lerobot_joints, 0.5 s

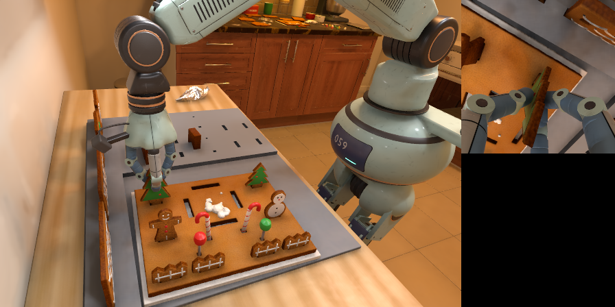R joints -4 58 58 5 60 94, 648 70 84, -2 7 -100, -4 -100 -7, 5, tips 0 -13 146, 7 6 144, -7 6 144. Torso joints 311. Base. Camera 706 514 447, -36 -75 -55, -92 37 10
{"j1.pos": -4.4, "j2.pos": 57.6, "j3.pos": 57.9, "j4.pos": 4.5, "j5.pos": 60.3, "j6.pos": 94.1, "grip.pos": 4, "thumb_x.pos": 0.0, "thumb_y.pos": -13.3, "thumb_z.pos": 145.7, "index_x.pos": 6.9, "index_y.pos": 6.3, "index_z.pos": 143.6, "middle_x.pos": -7.1, "middle_y.pos": 6.2, "middle_z.pos": 143.6, "t1.pos": 310.8, "forward.pos": 0.0, "left.pos": 0.0, "turn_left.pos": 0.0}

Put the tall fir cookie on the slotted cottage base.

{"j1.pos": -4.4, "j2.pos": 57.9, "j3.pos": 58.0, "j4.pos": 4.6, "j5.pos": 59.9, "j6.pos": 94.0, "grip.pos": 9, "thumb_x.pos": 0.0, "thumb_y.pos": -18.0, "thumb_z.pos": 145.8, "index_x.pos": 11.2, "index_y.pos": 8.7, "index_z.pos": 143.6, "middle_x.pos": -11.4, "middle_y.pos": 8.6, "middle_z.pos": 143.6, "t1.pos": 310.8, "forward.pos": -0.1, "left.pos": 0.0, "turn_left.pos": 0.0}
